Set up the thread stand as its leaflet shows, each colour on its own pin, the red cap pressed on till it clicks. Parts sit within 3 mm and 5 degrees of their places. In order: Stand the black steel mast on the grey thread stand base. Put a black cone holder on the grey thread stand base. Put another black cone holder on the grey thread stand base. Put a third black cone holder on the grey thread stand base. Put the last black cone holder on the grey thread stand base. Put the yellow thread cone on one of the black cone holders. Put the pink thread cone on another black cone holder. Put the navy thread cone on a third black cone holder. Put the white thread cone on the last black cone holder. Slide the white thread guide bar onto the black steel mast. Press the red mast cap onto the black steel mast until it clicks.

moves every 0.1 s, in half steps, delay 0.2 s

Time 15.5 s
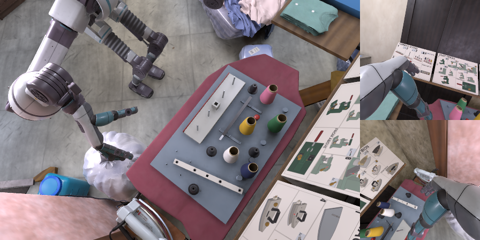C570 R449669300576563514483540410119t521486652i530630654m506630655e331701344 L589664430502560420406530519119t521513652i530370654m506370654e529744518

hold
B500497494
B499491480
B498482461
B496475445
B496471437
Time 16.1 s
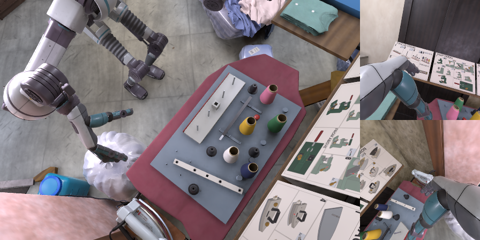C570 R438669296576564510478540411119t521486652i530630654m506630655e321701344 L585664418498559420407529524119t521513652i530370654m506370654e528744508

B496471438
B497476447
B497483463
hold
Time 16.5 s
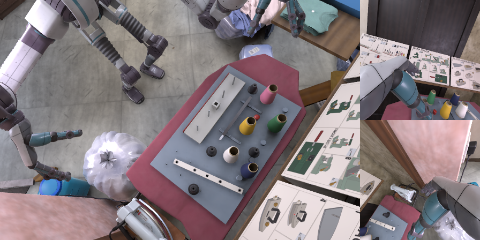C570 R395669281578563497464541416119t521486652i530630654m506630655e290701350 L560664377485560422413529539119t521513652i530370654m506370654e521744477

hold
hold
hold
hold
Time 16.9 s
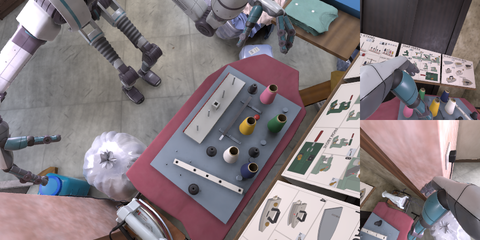C570 R389669281577563495462540417119t521486652i530630654m506630655e284701352 L557664372483560422414529541119t521513652i530370654m506370654e519744472

hold
hold
hold
hold
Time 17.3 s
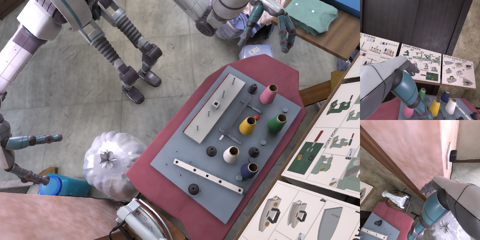C570 R388669280577563495462540417119t521486652i530630654m506630655e284701352 L556664372483560422414530542119t521513652i530370654m506370654e519744472

hold
hold
Re504506498
Re515518493
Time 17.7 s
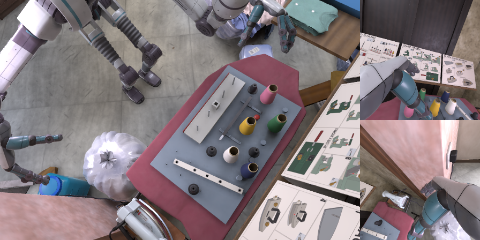C570 R388669280577563495462540417119t521486652i530630654m506630655e284701352 L556664372483560422414529542119t521513652i530370654m506370654e519744472

Re525528488
Re529532486
Re531532487
Re533532487
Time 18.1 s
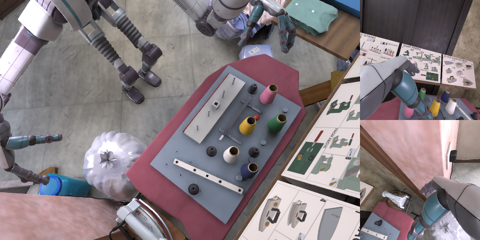C570 R388669280577563495462540417119t521486652i530630654m506630655e288706350 L556664372483560422414529542119t521513652i530370654m506370654e519744472

Re535532487
Re537532485
Re539532485
Re541532485
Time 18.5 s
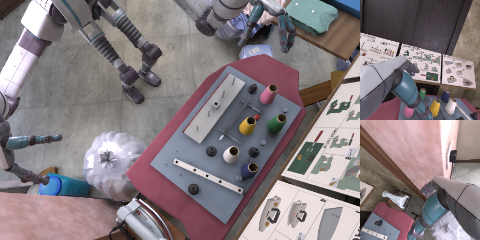C570 R388669280577563495462540417119t521486652i530630654m506630655e295712347 L556664372483560422414530542119t521513652i530370654m506370654e519744472

Re544528484
Re546532484
Re548530484
Re549530486
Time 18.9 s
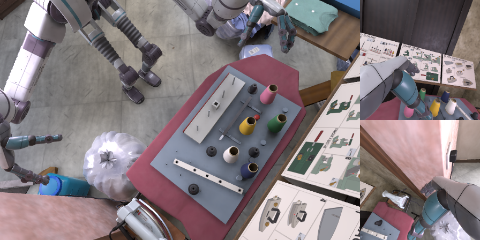C570 R388669280577563495462540417119t521486652i530630654m506630655e304719344 L556664372483560422414529542119t521513652i530370654m506370654e519744472

Re551528486
Re539520489
hold
hold
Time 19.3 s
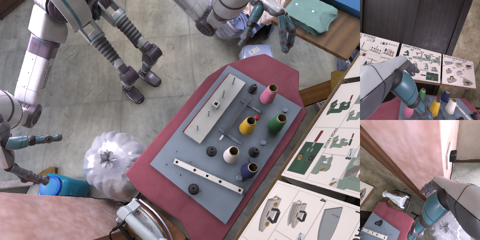C570 R388669280577563495462540417119t521486652i530630654m506630655e314724341 L556664372483560422414529542119t521513652i530370654m506370654e519744472

hold
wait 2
Li502500500m501500500
Li503500500m502500500
Li503500500m503500500
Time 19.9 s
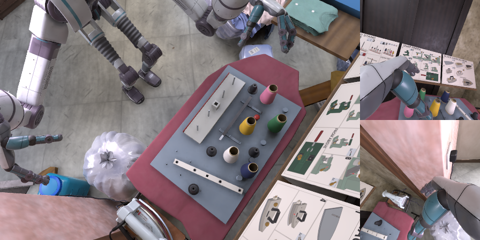C570 R388669280577563495462540417119t521486652i530630654m506630655e314724341 L556664372483560422414529542119t521514652i530370654m506370654e519744472

hold
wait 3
R520502504498494500500e486492503 L497512490506500497500t500499500i501504501m500502500
R545504508494488499500e467480505 L492528479512500495500t500495501i501508501m500505500
R573508512490482501500e443458509 L489546465523500492500t500492501i500511501m500509500
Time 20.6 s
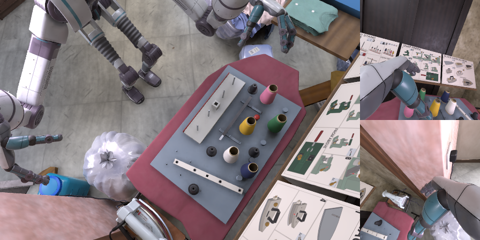C570 R389669280577563495462540417119t521486652i530630654m506630654e313724341 L556664372483560422414530542119t521514652i533371654m509370654e520744472

R593510516488476499500e437442507 L484560454529500488500t500490501i500511500m500510500
R607508519484472499500e458446498 L482566448533498485500t500489501i500510500m500511500
R611510520484470499500e501476484 L481572446533498485500t500489500i500510500m500511500
R613510520484468499500e524492476 L483570444533500485500t500489500i500510500m500511500
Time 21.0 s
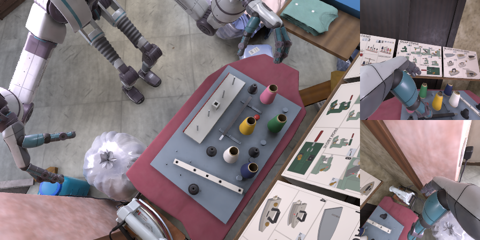C570 R404671283577564502474534410119t521486652i530630654m506630654e303713342 L554675365487573433416528546102t522504653i534384655m509380654e521742471

R615512520484468497500 L483576442535500487500t500489500i500511500m500511500
R617510520484468497500 L481572444535500487500t500489500i500511500m500511500
R615508520484468497500 L479570444535500485500t500489500i500511500m500511500
R615506520482468496500 L479572444535500485500t500490500i500511500m500511500
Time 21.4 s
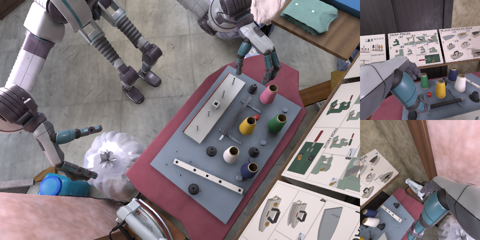C570 R427673287575565512494524403119t521486652i530630654m506630654e307708336 L551690355496588452418525552076t522491653i534397655m509393654e523738467

R615508520482470496500e549490466 L481574444533500485500t500491500i500511500m500512500
R617510520484470497500e571508464 L481570446531500487500t500491500i500511500m500512500e507472468
R617510522484470497500e589524467 L482562452529500488500t500491500i500511500m500512500e522460478
R613508520484470497500 L489548465521500492500t500490500i500506500m500511500e519464484
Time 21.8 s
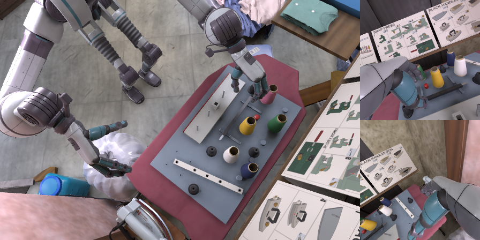C570 R449675292572567520516513402119t521486652i530630654m506630654e316703328 L547705345506597475420520557050t522479653i534411655m509408655e523733460

R605508521486472497500 L492534477514500495500t500490500i500505500m500505500e507480487
R583504515490480497500 L493518487508500497500t500498500m500501500
R559504511492486497500 L495510492t500492498i499507498m500505498
R536502507494492497500 L498504496t500499500i500501500m500502500
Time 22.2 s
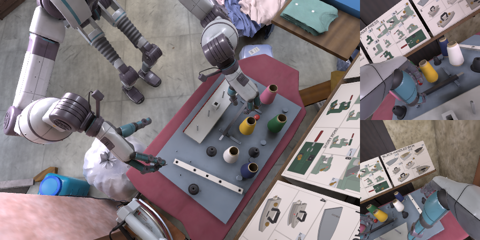C570 R471677296567569528535504406119t521486652i530630654m506630655e334708323 L545714339512599489421516559029t522468654i534419655m509419655e525728457

R520502506496494498500 L500502498500500500500t500496500
R510498503 L500500500t500492498i500503499m500502499
Lt499500500i500499500m501500500
R502500500 Lt499500500
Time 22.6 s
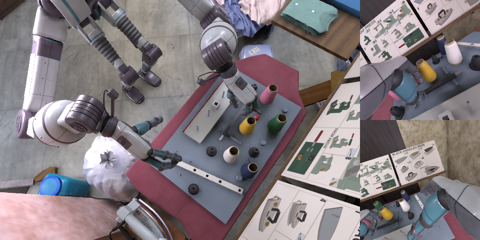C570 R477677297566569530541500409119t521486652i530630654m506630654e339710322 L545715338512599491421515560023t522465653i533421655m509421654e525728456

Lt500503501m500499501
hold
hold
L502520500
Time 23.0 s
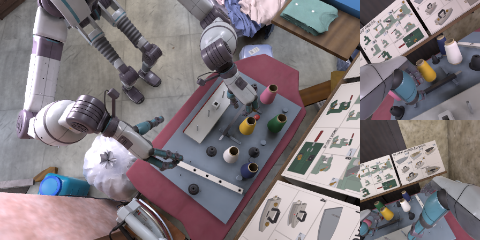C570 R478677297566569530541500409119t521486652i530630654m506630654e339710322 L545715338512599490421516560022t521463653i533421655m509421654e525728456

L506538501
L506550501
L502544498
L498528500
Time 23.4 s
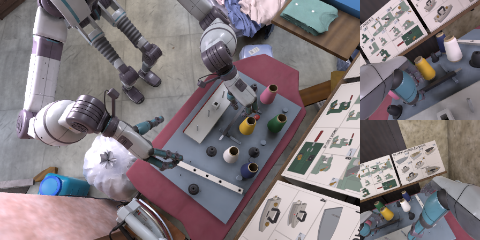C570 R478677297566569530541500409119t521486652i530630654m506630654e339710322 L546721338512599491421515560022t521463653i533421655m509421654e524731458

L498512500
hold
hold
Lt500500501i500502500m500501500
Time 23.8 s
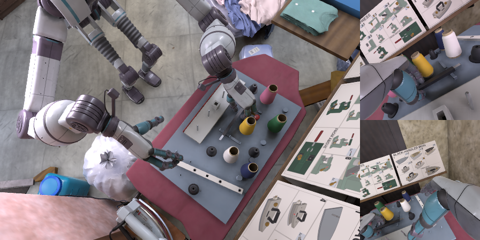C570 R478677297566569529541500409119t521486652i530630654m506630654e339710322 L545724338512599490421515560021t521463653i533421655m509421654e523733460

Lt500496501i500505500m500505500
hold
Lt500495500i500505500m500505500
L502506498t500493499i500505500m500505500
Lt500492499i500505500m500505500
Li500506500m500505500
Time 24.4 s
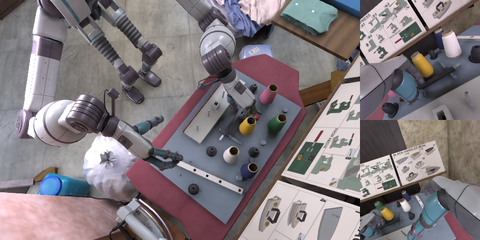C570 R477677297566569529541500409119t521486652i530630654m506630654e339710322 L545724338512599490421515560014t521461654i533426655m509426654e523733459

Lt501494498i500503499m500502499
Lt502484495i499507497m499506497
Lt503474490i497511495m499510494
L500502500t503471489i497513495m499512494
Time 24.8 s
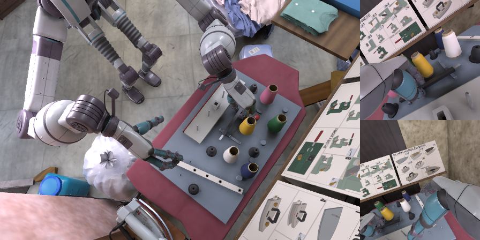C570 R477677297566569529541500409119t521486652i530630654m506630654e339710322 L545724338512599490421515560009t521458654i534429655m509429655e523733459

L502484500t503471489i497514495m499512494
L502466500
L498448502492494497500e509482491
L494444503482488496500e504494498
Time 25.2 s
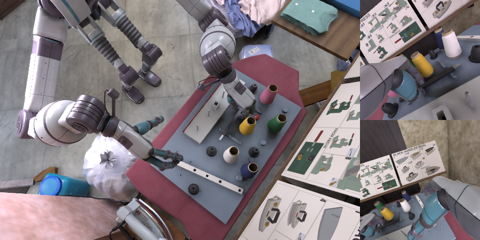C570 R478677297566569530541500409119t521486652i530630654m506630654e339710322 L546723338512599491421515560006t521456653i533430655m509430654e524732459

L491450507474482496500
L491462507470478495500
L491470507468476495500
L491472507468476495500
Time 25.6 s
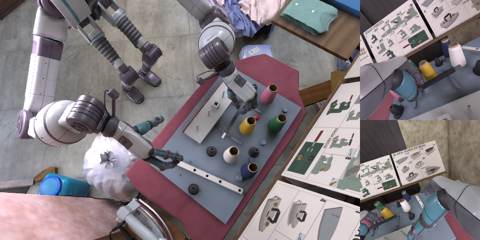C570 R478677297566569530541500409119t521486652i530630654m506630654e339710322 L545713339516597479417524550006t521456653i533430655m508430654e523733459

L491472507468476495500
L489474507468476495500e495514512
L490472505468476495500e509500517
L492474505468476495500e503504512
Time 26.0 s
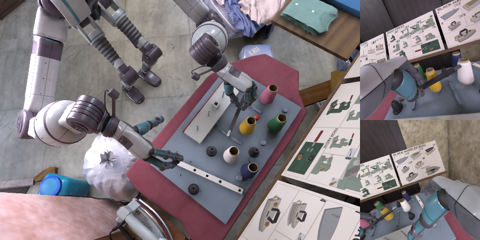C570 R478677297566569530541500409119t521486652i530630654m506630654e339710322 L543707339523589461411536528006t521456653i533430655m508430654e519738460

L490476505468478495500e484518501
L488478505468478495500e472526494
L488478505468476495500e471524489
L488478505468476495500e469522487
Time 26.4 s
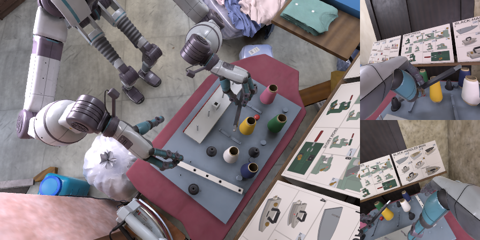C570 R478677297566569530541500409119t521486652i530630654m506630654e339710322 L542701340533578447410543505006t521456653i533430655m508430654e517741462

L484480505468476495500e467522485
L484482505466476495500e465522483
L484484505468476495500e465520483
L482488504468476495500e464520481
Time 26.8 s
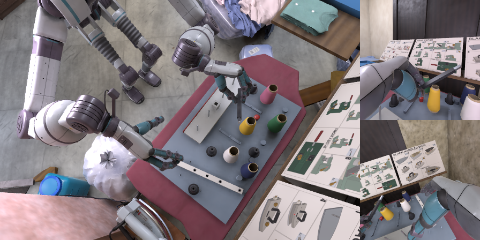C570 R478677297566569530541500409119t521486652i530630654m506630654e339710322 L539696340545563437412543481006t521456653i533430655m508430654e511745459

L479488506468476495500e464516479
R500500500 L475490506468476495500e462516477
L476492504468474495500e462514475
L474496504468474495500
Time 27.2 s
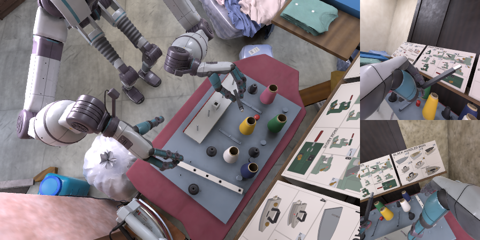C570 R478677297566569530541500409119t521486652i530630654m506630654e339710322 L536692341557547432418539458006t521456653i533430655m508430654e504749455

L474500504468476495500
L471502506468476495500
L469504505468476495500
L468506503468476495500e474496472
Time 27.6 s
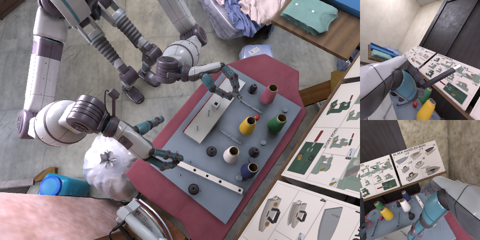C570 R478677297566569530541500409119t521486652i530630654m506630654e339710322 L531690343569529434428529437006t521456653i533430655m508430654e495752450

L468506503468476495500e492484471
L470506503468476495500e511472469
L470510503470476497500e507472468
L474512502474478498500e487486469
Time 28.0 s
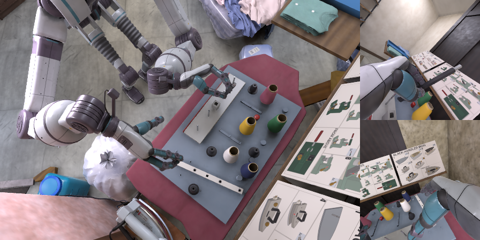C570 R478677297566569529541500409119t521486652i530630654m506630654e339710322 L525690344580512442440515421006t521456653i533430655m508430654e492750445

L480514502480484498500e466504477
L486516501488490501500e463514487
L494514501494494501500
L498512500
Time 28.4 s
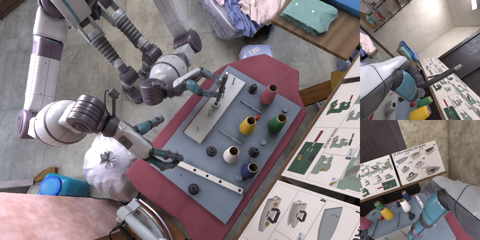C570 R478677297566569530541500409119t521486652i530630654m506630654e339710322 L520692345587501451451502413006t521456653i533430655m508430654e488749441

L500508500
L500504500
hold
L500500500498500500500
